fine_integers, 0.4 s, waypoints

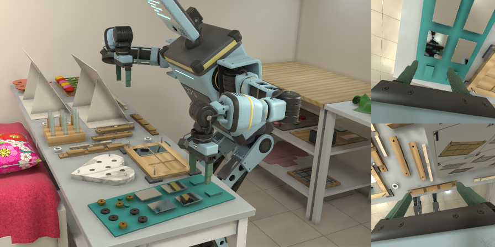R 397 -171 213, 0 0 -100, 0 -100 0, 110. L 416 576 87, 0 0 -100, 11 -99 0, 72. Base. Camera 1070 1692 727, -44 -83 -34, -89 46 3
39687,-17052,21267,31413,-7,7,11000,41599,57629,8706,31357,1659,41,7184,0,0,0

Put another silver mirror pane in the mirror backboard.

39694,-17053,21263,31412,-6,3,11000,45744,58258,3568,31431,1571,98,7184,-9,-7,0
